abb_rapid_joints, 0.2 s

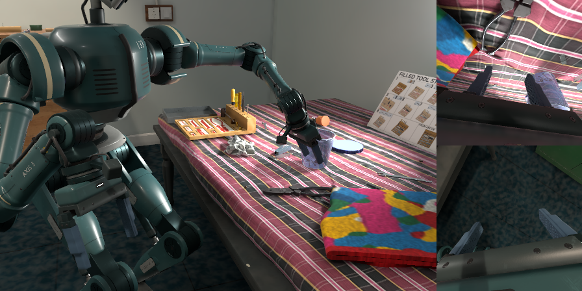R joints 21 31 -2 119 35 -115 4, 454 -316 178, 34 0 -94, 22 -97 8, 110. L joints 81 69 -101 103 53 -78 -73, 464 451 112, 22 42 -88, -89 45 0, 64. Torso joints 203. Base. Camera 971 -650 575, -59 73 -34, 78 63 0
T_ROB_R: MoveAbsJ [21.5,31.1,-1.9,118.5,34.8,-114.5,4.1], vmax, fine, tool0;
T_ROB_R: g_MoveTo 110.0;
T_ROB_L: MoveAbsJ [80.5,69.1,-101.0,103.0,53.1,-77.7,-73.2], vmax, fine, tool0;
T_ROB_L: g_MoveTo 64.0;
Set_torso [202.7];
Set_base [0.0,0.0,0.0];

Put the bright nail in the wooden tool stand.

T_ROB_R: MoveAbsJ [21.5,31.1,-1.9,118.7,34.7,-114.7,4.2], vmax, fine, tool0;
T_ROB_L: MoveAbsJ [80.5,69.4,-101.0,103.2,53.0,-77.6,-73.2], vmax, fine, tool0;
Set_base [11.9,-4.2,-2.4];
